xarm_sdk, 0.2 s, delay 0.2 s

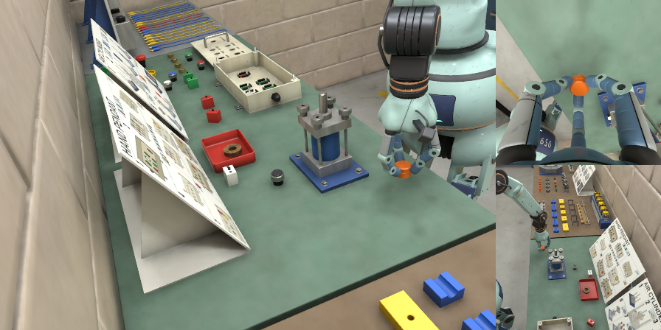R 419 127 60, 0 0 -100, 30 -95 0, 24, tips 0 -18 146, 18 10 146, -18 11 146. Base. Camera 1046 455 546, -52 -65 -55, -71 69 -15
arm.set_servo_cartesian([418.6, 127.4, 60.3, 179.9, 0.0, 17.5])
arm.set_gripper_position(143)
arm.move_thumb(0.0, -18.3, 146.4)
arm.move_index(17.7, 10.4, 145.7)
arm.move_middle(-18.1, 10.8, 146.2)
base.move(0.0, 0.0, 0.0)

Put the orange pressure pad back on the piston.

arm.set_servo_cartesian([423.8, 78.7, 139.4, 179.9, 0.2, 17.5])
arm.set_gripper_position(55)
arm.move_thumb(0.0, -2.3, 139.0)
arm.move_index(-1.1, -0.7, 135.3)
arm.move_middle(1.9, -1.6, 134.7)
base.move(0.0, -0.1, 0.0)
